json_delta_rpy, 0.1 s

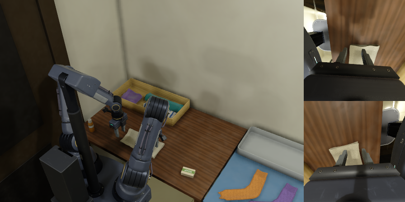R 352 -89 67, 1 3 -100, -99 11 0, 46. L 350 145 71, 0 0 -100, 100 0 0, 45. Base. Camera -607 -828 1376, 62 47 -63, 57 -82 -5

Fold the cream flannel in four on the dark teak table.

{"right": {"position": {"x": 1.5, "y": 0.2, "z": 1.7}, "rotation": {"roll": 0.0, "pitch": 0.5, "yaw": -1.9}}, "left": {"position": {"x": 3.5, "y": 4.5, "z": 6.0}, "grip": 0.54}}
